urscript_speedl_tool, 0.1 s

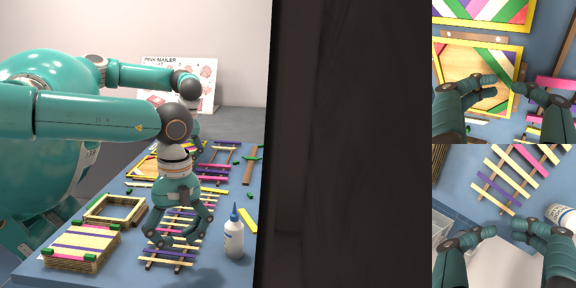R -69 402 555, 1 100 1, 88 -1 48, 20, tips 0 -19 129, 12 18 131, -12 18 131. L -110 442 1062, -14 99 2, 98 14 -14, 20, tips 0 19 129, 12 -17 131, -12 -18 131. Base. Camera 1272, 0 34 94, 100 0 0

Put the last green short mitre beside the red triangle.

speedl(in_tool([0.000, 0.000, 0.000, 0.00, 0.00, 0.00]), a=5) # right
rq_move(215) # right
set_thumb([0.000, 0.000, 0.000]) # right
set_index([0.000, 0.000, 0.000]) # right
set_middle([0.000, 0.000, 0.000]) # right
speedl(in_tool([0.016, 0.021, 0.011, 0.02, 0.08, 0.10]), a=5) # left
rq_move(216) # left
set_thumb([0.000, 0.000, 0.000]) # left
set_index([0.000, 0.000, 0.000]) # left
set_middle([0.000, 0.000, 0.000]) # left
set_base([0.000, 0.000, 0.00])
